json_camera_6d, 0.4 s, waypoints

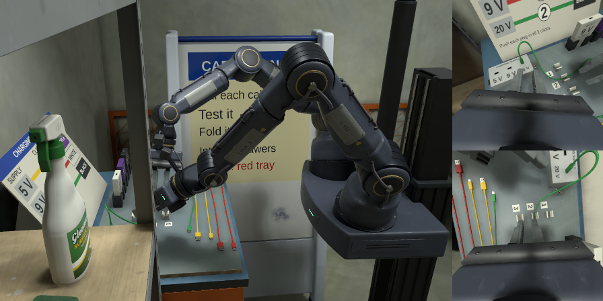R -188 119 1129, -7 100 -5, -99 -8 -10, 17. L -215 149 1003, -81 48 33, 28 -17 94, 20. Base. Camera 630, 0 -92 -38
{"right": {"position": [-0.188, 0.119, 1.129], "rotation": [0.103, -0.045, -0.994, -0.992, -0.079, -0.099], "gripper": 0.017}, "left": {"position": [-0.215, 0.149, 1.003], "rotation": [-0.506, -0.863, -0.001, 0.283, -0.167, 0.944], "gripper": 0.020}, "base": [0.000, 0.000, 0.000]}

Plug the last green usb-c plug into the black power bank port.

{"right": {"position": [-0.145, 0.120, 1.107], "rotation": [0.068, -0.065, -0.996, -0.996, -0.056, -0.064], "gripper": 0.017}, "left": {"position": [-0.173, 0.127, 0.991], "rotation": [-0.414, -0.831, 0.372, 0.627, 0.036, 0.778], "gripper": 0.023}, "base": [0.000, 0.000, 0.000]}
